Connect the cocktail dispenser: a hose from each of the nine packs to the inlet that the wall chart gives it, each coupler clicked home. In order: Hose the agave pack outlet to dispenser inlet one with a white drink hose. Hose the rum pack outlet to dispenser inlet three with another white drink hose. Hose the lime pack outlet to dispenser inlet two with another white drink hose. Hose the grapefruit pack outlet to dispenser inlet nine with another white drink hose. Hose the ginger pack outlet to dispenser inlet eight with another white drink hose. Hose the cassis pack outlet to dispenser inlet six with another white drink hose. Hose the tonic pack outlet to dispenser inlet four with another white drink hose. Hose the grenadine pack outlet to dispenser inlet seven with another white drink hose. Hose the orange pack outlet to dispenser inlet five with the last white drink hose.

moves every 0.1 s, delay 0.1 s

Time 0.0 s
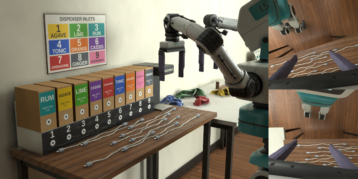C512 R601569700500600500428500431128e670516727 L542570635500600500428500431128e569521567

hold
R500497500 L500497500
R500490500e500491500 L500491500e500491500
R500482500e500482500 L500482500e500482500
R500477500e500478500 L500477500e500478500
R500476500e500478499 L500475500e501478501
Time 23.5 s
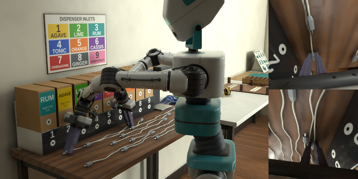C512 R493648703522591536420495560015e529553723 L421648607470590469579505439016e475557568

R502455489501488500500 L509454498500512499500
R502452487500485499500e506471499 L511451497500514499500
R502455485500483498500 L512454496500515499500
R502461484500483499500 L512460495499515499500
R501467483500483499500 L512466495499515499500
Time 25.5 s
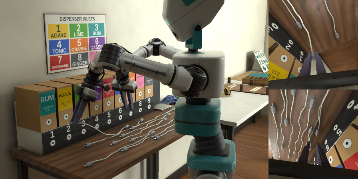C512 R491622695517591539411497546024e529540720 L430615605462591481551504414016e477534548

R497526501
R498516501
hold
R500502500
hold
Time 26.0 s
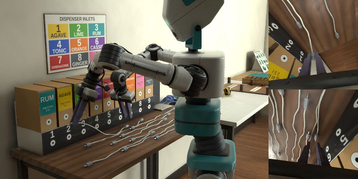C512 R489635696518590539413497549024e526546720 L429615605462591481551504414016e477534548

R500500500
R500500501500500500484
R501503506500500501500
R503507512
R505512516501500501500
R505515518501499501500
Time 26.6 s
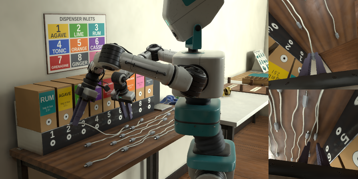C512 R490636698517591538413496549014e528547721 L429615605462591481551504414016e477534548

R505517517501499501500
R504518515501500502500e506504506
R502519511
R501516507
R500512503
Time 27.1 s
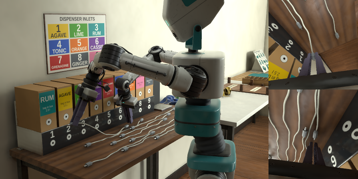C512 R492646707515590540413493548006e531550725 L430615605462591481551504414016e477534548

R500508501500500500521
hold
hold
hold
R499500499
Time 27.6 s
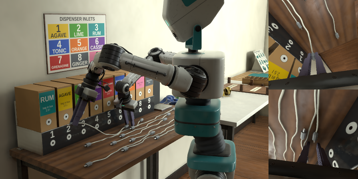C512 R492649708515590540413493548027e531552725 L429615605462591481551504414016e477534548

R497500494
R494500488
R492500485
R492500484
R492500485
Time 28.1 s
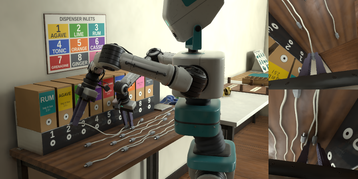C512 R490649703515590540413493548027e528553722 L429615605462591481551504414016e477534548

R493500488
R495500492
R498500495500500500473
R499501498
hold
